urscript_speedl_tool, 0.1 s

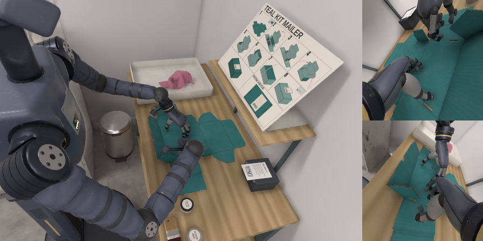R 70 877 597, -6 100 -1, -10 0 100, 29, tips 15 17 107, 16 77 107, 6 44 72, -10 41 63, -21 39 58. L 52 904 756, -2 100 -5, -91 1 41, 81, tips 15 3 124, 21 -92 126, 4 -94 124, -12 -95 122, -28 -94 107. Base. Camera 920, 6 73 68, 100 -9 0

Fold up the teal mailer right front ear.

speedl(in_tool([0.000, 0.000, 0.000, 0.00, 0.00, 0.00]), a=5) # right
rq_move(179) # right
set_thumb([0.000, 0.000, 0.000]) # right
set_index([0.000, 0.000, 0.000]) # right
set_middle([0.000, 0.000, 0.000]) # right
set_ring([0.000, 0.000, 0.000]) # right
set_little([-0.004, -0.003, 0.021]) # right
speedl(in_tool([0.000, 0.000, 0.000, 0.00, 0.00, 0.00]), a=5) # left
rq_move(81) # left
set_thumb([0.000, 0.000, 0.000]) # left
set_index([0.000, 0.000, 0.000]) # left
set_middle([0.000, 0.000, 0.000]) # left
set_ring([0.000, 0.000, 0.000]) # left
set_little([0.000, 0.000, 0.000]) # left
set_base([0.000, 0.000, 0.00])
